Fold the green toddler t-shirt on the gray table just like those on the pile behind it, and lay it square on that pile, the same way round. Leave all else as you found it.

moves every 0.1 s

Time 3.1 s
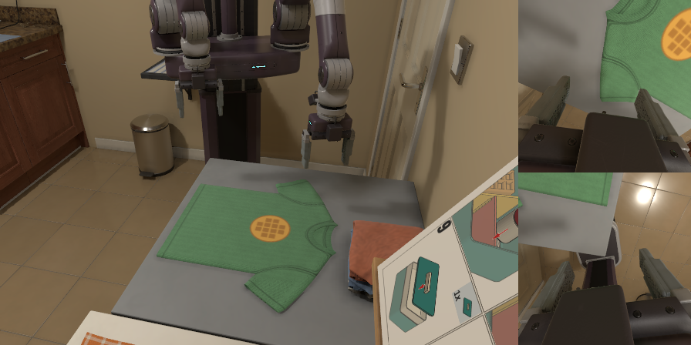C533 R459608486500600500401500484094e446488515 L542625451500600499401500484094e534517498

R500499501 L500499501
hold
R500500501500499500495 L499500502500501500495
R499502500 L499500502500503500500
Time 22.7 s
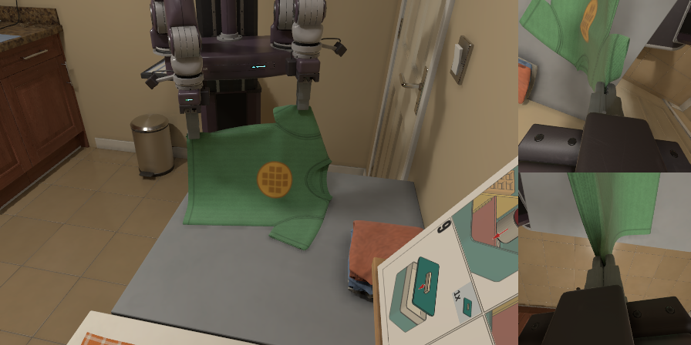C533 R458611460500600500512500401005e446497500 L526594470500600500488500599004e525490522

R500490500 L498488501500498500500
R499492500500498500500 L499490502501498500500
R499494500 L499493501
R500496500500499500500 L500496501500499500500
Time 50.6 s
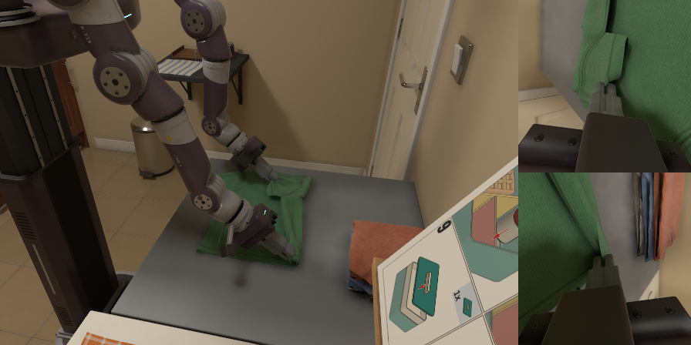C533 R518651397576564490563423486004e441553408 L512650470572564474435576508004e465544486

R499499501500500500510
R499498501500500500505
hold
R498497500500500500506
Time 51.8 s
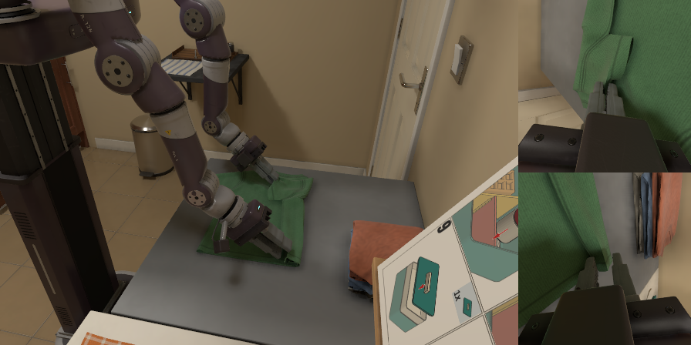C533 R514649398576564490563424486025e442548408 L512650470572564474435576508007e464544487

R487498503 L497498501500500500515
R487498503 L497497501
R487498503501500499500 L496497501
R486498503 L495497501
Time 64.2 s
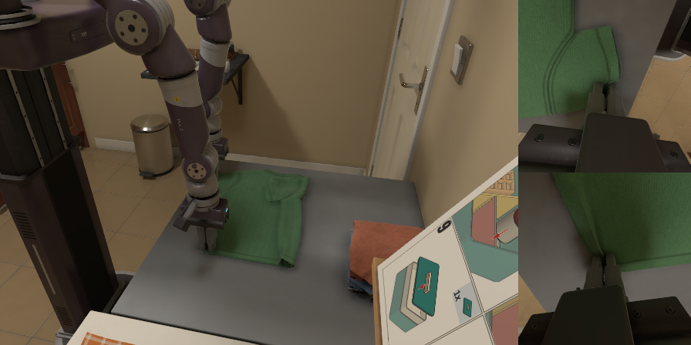C533 R471657407501600500598499480007e451532409 L466657479500600500402500520008e469530477

R498502500500500501495 L499502500500500500495
hold
hold
hold
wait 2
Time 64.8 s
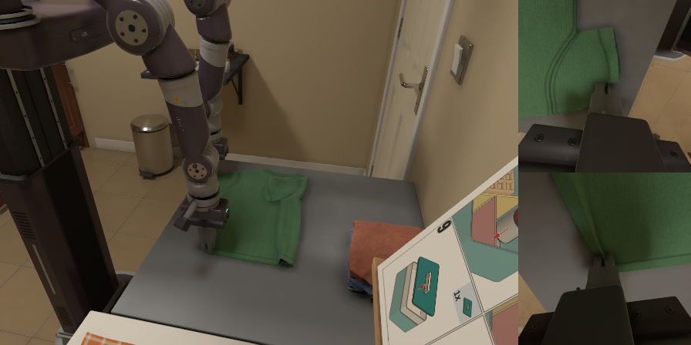C533 R471657407500600500598500480003e451532409 L466657479500600500402500520003e469530477

R498501501 L500499500
R498500500 L500496500
R499498500 L502491500
R499496500 L503486500
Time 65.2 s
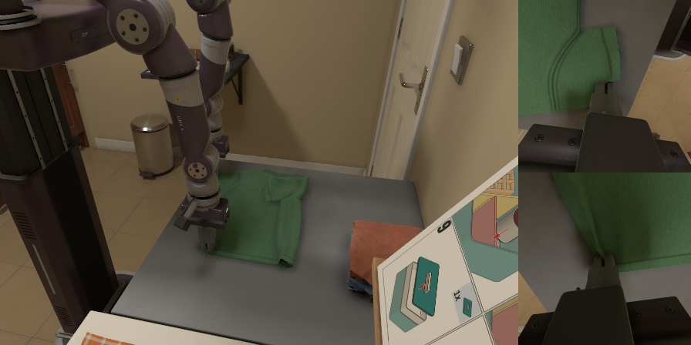C533 R471656407500600500598500480003e451532409 L466655479500600500402500520003e470528477

R499494500 L505483499
R500493500 L505482499
R501493500 L506483499
R501494500 L507484499
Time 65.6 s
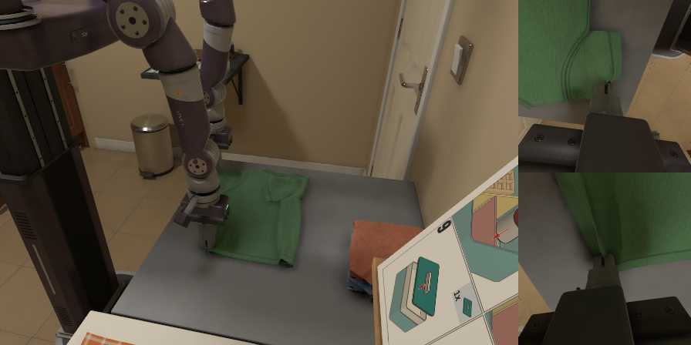C533 R471654407500600500598500480003e451529409 L469647479500600500402500520003e472521477

R502495500 L508485498
R502495500500500501500 L508486498500500501500
R502495500500500502500 L510487498501500502500
R503495499501500503500 L512487498
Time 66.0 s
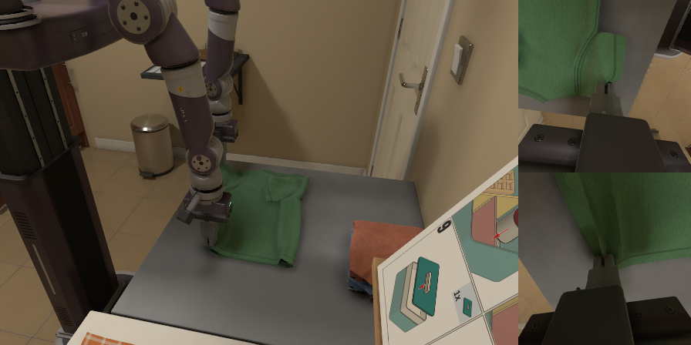C533 R472652407498600500598502480003e452528409 L473641478499600501402499520003e473515477

R503496499501500504500 L512487497501500502500
R503496500500500505500 L513488497501500502500
R504496500500500505500 L514490497501500502500
R504496500500500504500 L514492497501500502500
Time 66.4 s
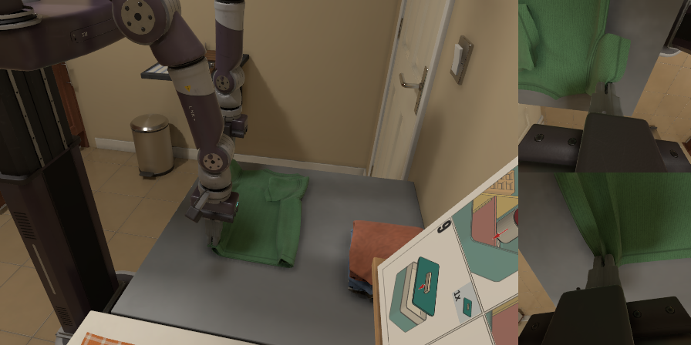C533 R474650407491600501598509480003e454528409 L479636476496600502402495520003e475510478

R503497499501500504500 L514493497
R503498499501500504500 L514495497501500501500
R503498499500500504500 L515495496
R503498500500500503500 L515496496500500501500
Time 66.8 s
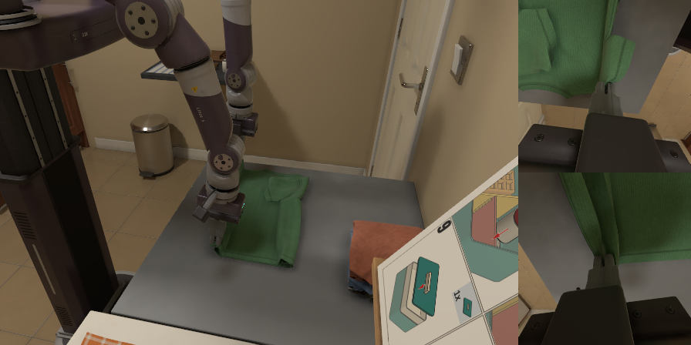C533 R476650406485599501597515480003e455529408 L486634475494600503402494520003e476509478

R503498500500500503500 L515496497500500501500
R503498500500500504500 L515497497500500501500
R503498499500499504500 L515498497500500501500
R503499499501499503500 L515499497
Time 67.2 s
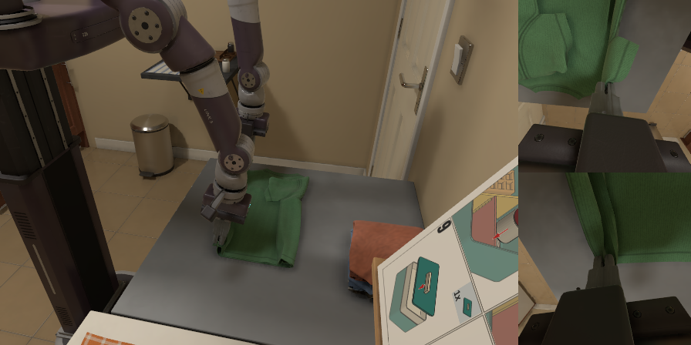C533 R477649406480598502596520481003e456531408 L493633473492600503402492520003e477509479

R503499499501500503500 L515500497
R503499500500500503500 L515502497501500500500
R503500500500500503500 L514505497501500501500
R503500500500500503500 L514506497
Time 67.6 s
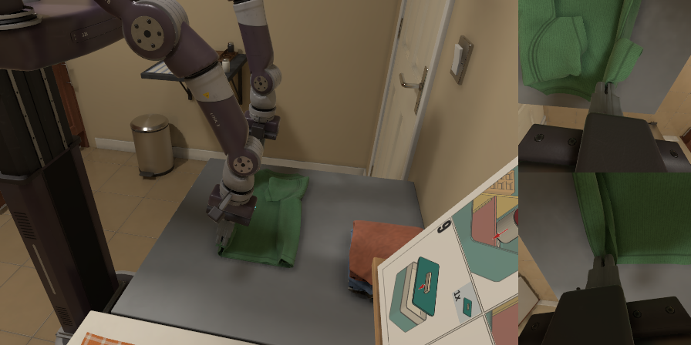C533 R479649406476597502595524481003e456534408 L499634472491600504402490519003e478513480

R503500499500500503500 L514508498
R503500499500500503500 L514509498
R502500499 L513509497500500500500
R502500500501500502500 L512509497
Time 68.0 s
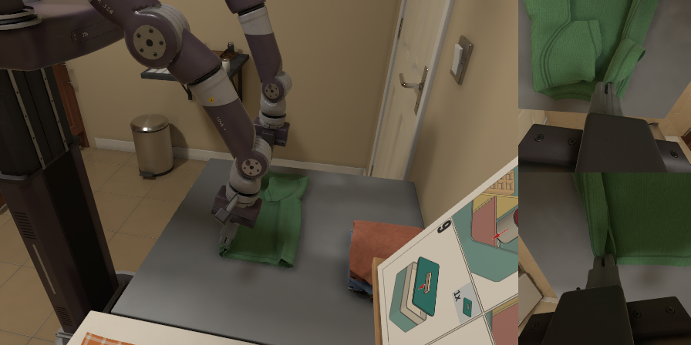C533 R481650405472596503594528481003e457537408 L506639471490599504402490519003e478520480

R502501500501500503500 L511509498
R502501500 L510510498499500499500
R502501500500500502500 L510511498
R502501500500500502500 L510512499
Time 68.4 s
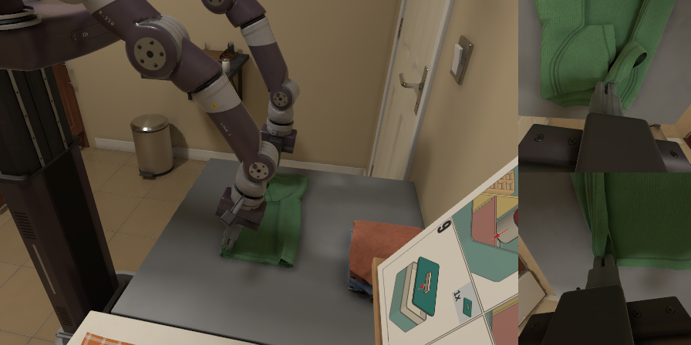C533 R482651405468595503593532481003e456541408 L510644470490599503402490519003e477529481

R501501500500500502500 L510512499500500498500
R501501499500500502500 L508510498
R500501500 L505507498
R500500500e505501499 L503504500e496510501
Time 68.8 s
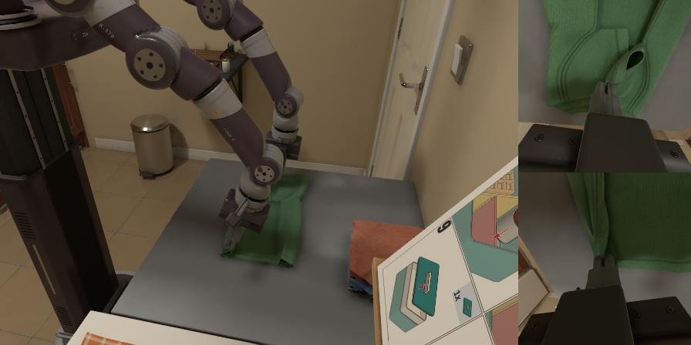C533 R483651405466594504592534481003e455546408 L513647469491600504402491519003e475538482

Re505498499 L501502500e497509502
R499499500 Le498505502
hold
L498499501
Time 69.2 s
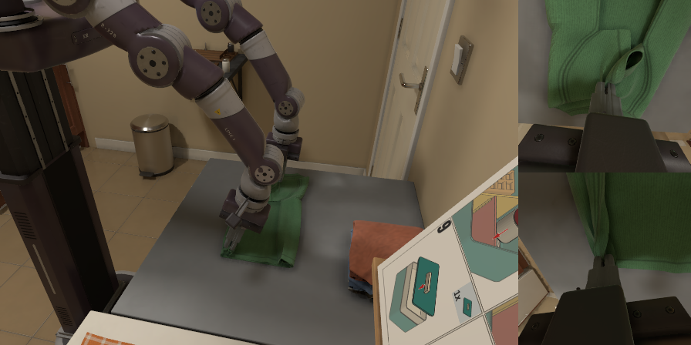C533 R483652405467594503592533481003e457545408 L514648469492600503402491519003e475539483

hold
hold
hold
L499499501
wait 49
R499498500500500500510 L498498501499500500510
R499498500500500500517e504495499 L498498501499500500522
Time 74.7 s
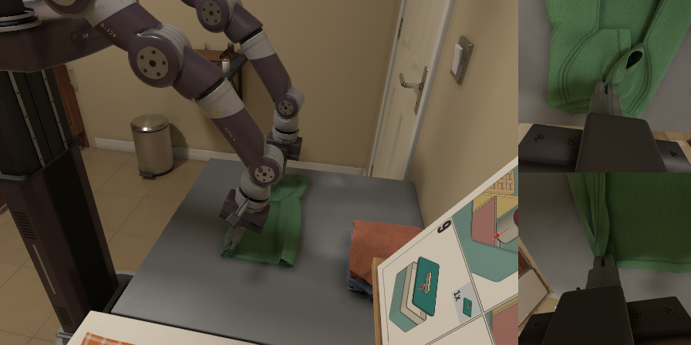C533 R483652405467594504592533481008e457545408 L514648469492600503402491520003e475539483

R499497500500500499500e506492499 L499497500500500499500
R500497500500500498510e506489499 L499497500500500499512
R500496500500500497500 L499497500500500499500
R500496500500500497510 L498497501499500499512
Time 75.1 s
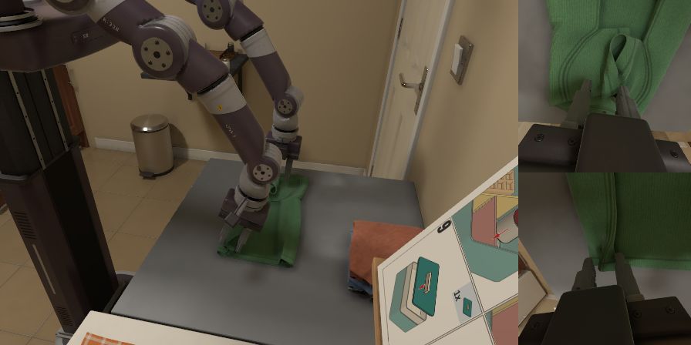C533 R483651405469595504593531481030e459541407 L514648469493600503402493520037e475537483

R500497500499500497500 L498497501499500498500
R500498500499500497510 L499497500500500498512
R500497501 L499497500500500499500
hold
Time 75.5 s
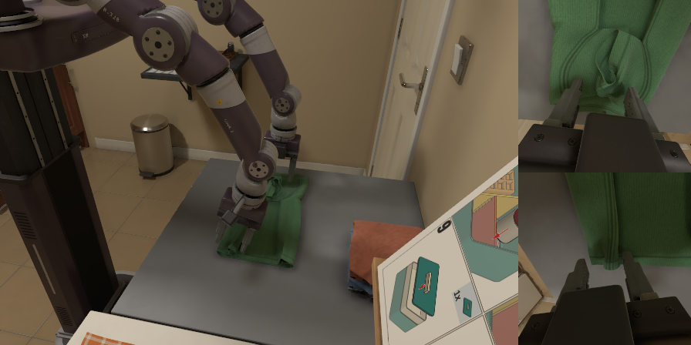C533 R484650405472596503594528481050e460538407 L514647469495600502402495520061e476535482

R500498500
hold
hold
hold
R499500500500500498500 L499499499500500499497
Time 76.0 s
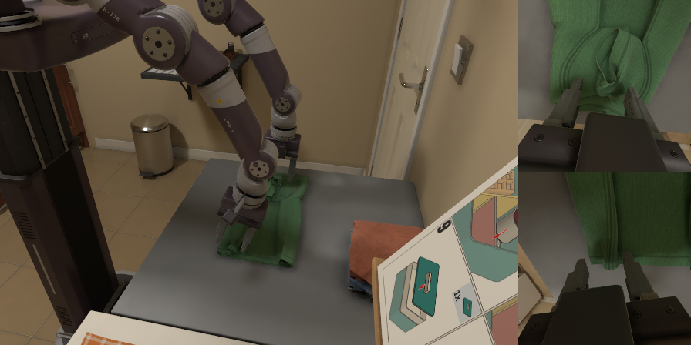C533 R484650404472596503594528481050e460538407 L514647469495600502402495520061e476535483

R500501500500500496497 L499500499499500498500
R500502499500500495500 L499502498499500498500
R501502499499500493500 L499503497499500497495
R501502499499500492500 L499503497498500496500
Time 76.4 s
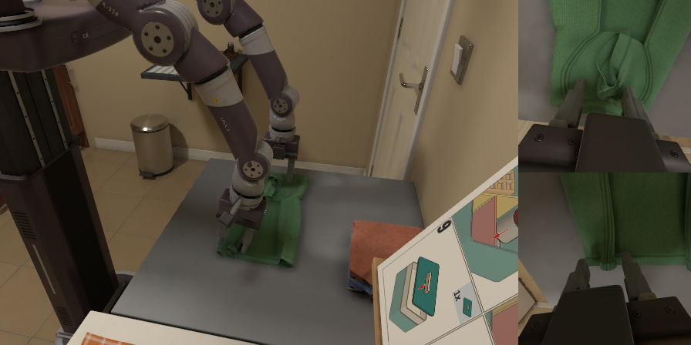C533 R485651404479598502596521481047e460535407 L514648468498600501402498520053e476535482

R502503499499500491497 L499502497498500495500
R502502498499500492500 L500502497499500496500
R502501499499500494500 L500502498499500496496
R503501499500500495500 L501501499498500496500
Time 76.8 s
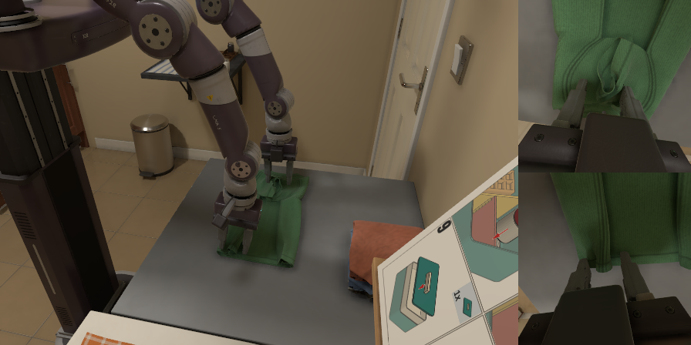C533 R486652403490600501598510481044e460533407 L514649467504600499402504519049e475534481

R504501499500500496500 L503500499498500497500
R504500499500501497500 L505500499499500497500
R505500499499500497497 L506500499499500497496
R506500499499500497500 L507500499499500497500
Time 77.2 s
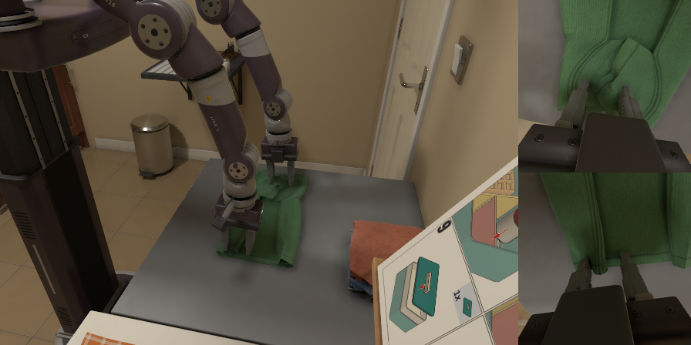C533 R488653403495600501598505481041e460533406 L517650466509600497402509519045e475535482

R506500499500500498500 L508500499499500497500
R506499499500500498500 L508499498499500497500
R506499499500500498500 L509499498499500497496
R507499499500500498500 L508500499499500497500
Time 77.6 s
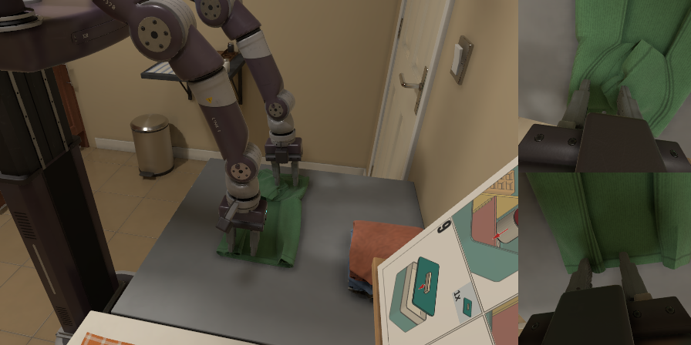C533 R491653402498600500598502480041e460534406 L521650465512599495403513519041e475537482

R506499499500500498500 L508500499
R506499499499500497500 L508498499499500497500
R506500499 L508498499499500497500
R506499499500500498500 L508499499499500497500
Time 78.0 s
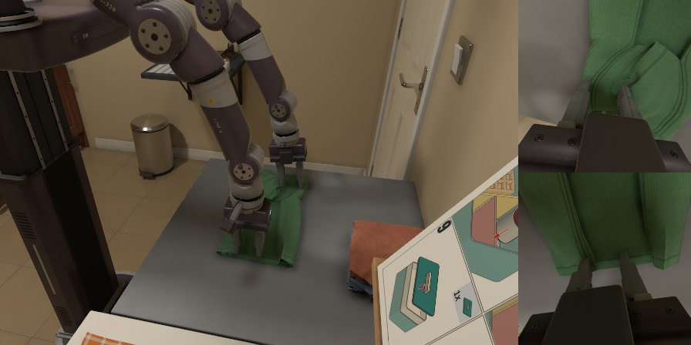C533 R494653402501600500598499480041e459535406 L524650465516599494403517519041e474538483

R507499499500500498500 L508499499
R508498499500500498500 L508499499499500498500
R506499499500500498500 L507498499499500497500
R503499499500500498500 L505498500499500497500
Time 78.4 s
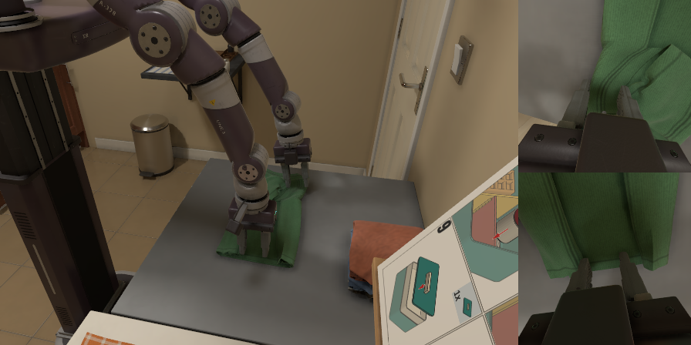C533 R498653401504600500598496480041e459536406 L528650464519598493404520519041e474541484

R502499500499500498500 L503498500499500497500
R501497500499500498500 L501496500
R499494500500500498500 L499494501500500498500
R499490500500500497500 L497491501499500497500
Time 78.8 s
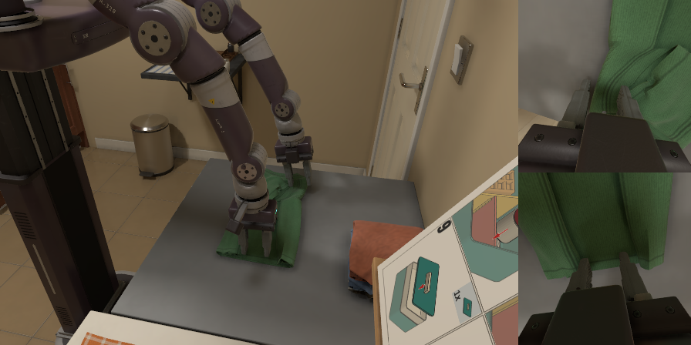C533 R498653401506600499598494480041e460535406 L530649464522597492404523519041e474539484

R499487501 L497488501499500497500
R498485501500500498500 L496485502499500498500
R498483500500500497500 L496483502499500498500
R498482500 L497483501499500498500
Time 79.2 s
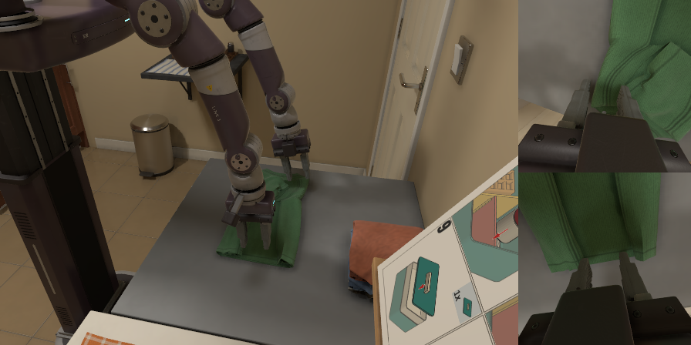C533 R498647401511599499597489480041e461527406 L528643465526596491406528518041e476530483

R498482501499500498500 L497483501500500498500
R499484501499500498500 L497485501500500498500
R498486500 L496487501
R499489500500500499500 L497490501
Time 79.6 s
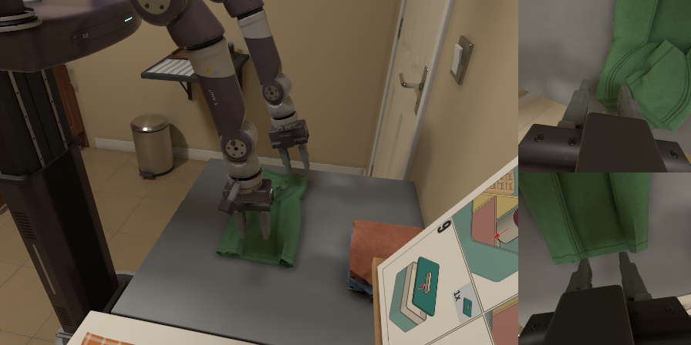C533 R498640401513599498597486481041e461519406 L527637465529595490406530518041e477522483

R499493500 L498493500500500500500
hold
R499498500
hold
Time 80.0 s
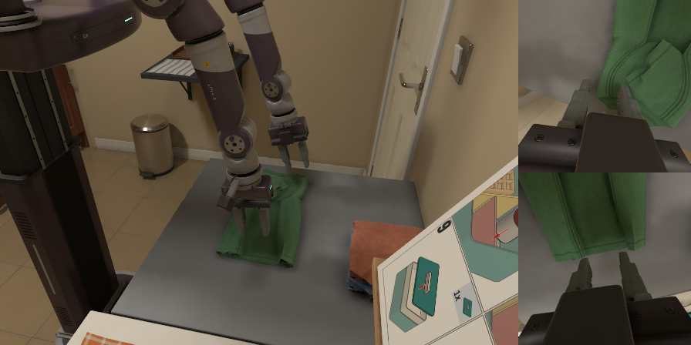C533 R498638401514599498597486481041e461517406 L527636465529595490406530518041e477520482

hold
R498497501 L497497501
R496494502 L495494501
R494489503 L493489501500500501500e504487498
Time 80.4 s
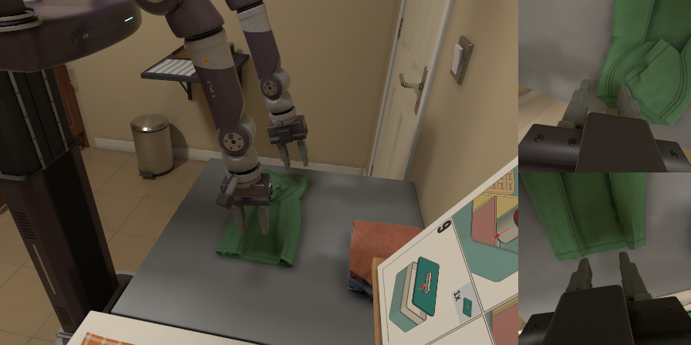C533 R497637401514599498597486480041e461516406 L526634465529595490406530518041e477519482

R491485503500500501500 L489486502501500503500
R489482504 L487483502501500503500
R487481504 L485482502501500503500
R487479505501500502500 L483481503501500504500
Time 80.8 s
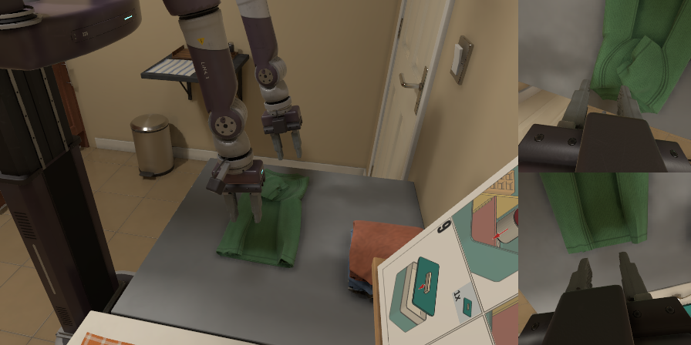C533 R493629403513599498597487481041e461508407 L521628466525597491405526518041e478510481

R486480506 L482481503501500504500
R486482506 L482483503501500504500
R485484505500500502500 L481485503501500504500
R484486506 L480486503501500503500
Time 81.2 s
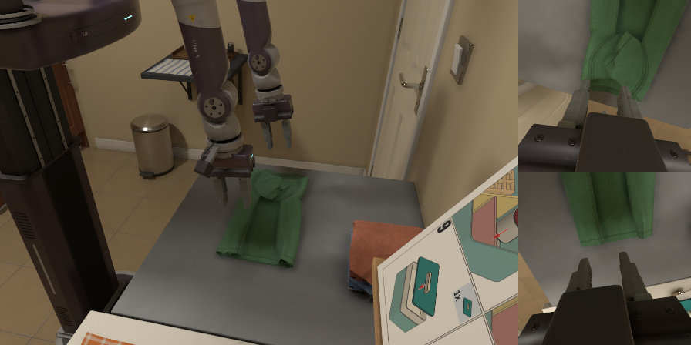C533 R487622405511599499597489480041e460499408 L513621468520598492404521519041e477501481

R483487507500500502500 L477488504501500503500
R480488509 L474489504501500504500
R478488510500500502500 L470489505502500504500
R475489511500500502500 L467488505502500503500
